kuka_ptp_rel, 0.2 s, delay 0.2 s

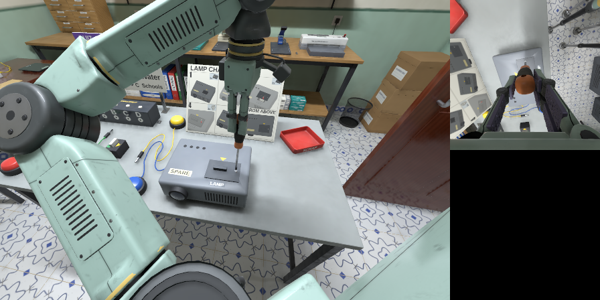R joints -23 113 56 107 56 112 40, 522 -227 291, 0 0 -100, -68 74 0, 31. Torso joints 608. Base. Head -27 45. Camera 229 -37 540, 63 -32 -71, -45 -89 0

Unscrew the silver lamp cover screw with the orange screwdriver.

PTP_REL {A1 -0.03, A2 -0.14, A3 -0.08, A4 0.27, A5 -0.01, A6 -0.05, A7 25.73}
GRIP(1.3)
SET_torso({t1 1.0})
